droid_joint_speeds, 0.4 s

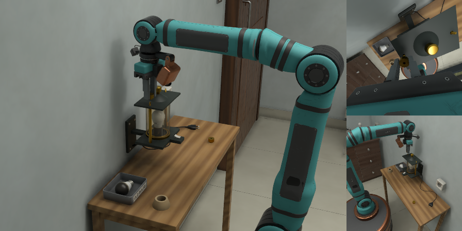R joints 21 -10 100 0 90 -169, 518 -176 1055, 0 0 -100, -53 -85 0, 24. Camera 335 1326 1662, 6 -91 -41, -100 -7 1

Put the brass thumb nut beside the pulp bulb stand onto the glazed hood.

[0.00, 0.00, 0.03, 0.00, -0.04, 0.00, 1.00]
